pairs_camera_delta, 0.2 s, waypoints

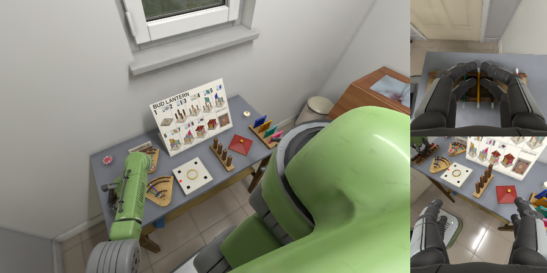R 253 77 698, -64 17 75, 46 -70 55, 126, tips 18 -74 147, 18 74 147, -18 74 147, -18 -74 147. L -375 276 766, -55 72 43, -50 -70 51, 6, tips 18 11 146, 18 -11 147, -18 -11 147, -18 11 147. Base. Camera 811, 0 -61 -79

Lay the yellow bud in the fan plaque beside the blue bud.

R: position x=+0 y=+0 z=+0 rotation rx=+0.1 ry=+0.0 rz=+0.0 | L: position x=+0 y=+0 z=+0 grip=-6 thumb thumb_x=+0 thumb_y=-5 thumb_z=+0 index index_x=+0 index_y=+5 index_z=+0 middle middle_x=+0 middle_y=+5 middle_z=+0 ring ring_x=+0 ring_y=-5 ring_z=+0
